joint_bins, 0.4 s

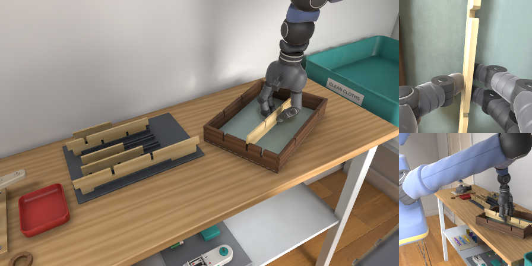R joints 124 48 -125 126 -68 8 141, 638 -261 903, 8 3 -100, 91 40 9, 0, tips 0 -11 176, 15 11 178, -15 11 178. Torso joints 583. Base. Camera 76 289 1425, 71 -36 -61, -48 -88 -4

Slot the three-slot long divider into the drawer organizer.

128 127 128 129 127 126 129 0 128 128 128 128 128 128 128 128 128 128 128 128 128
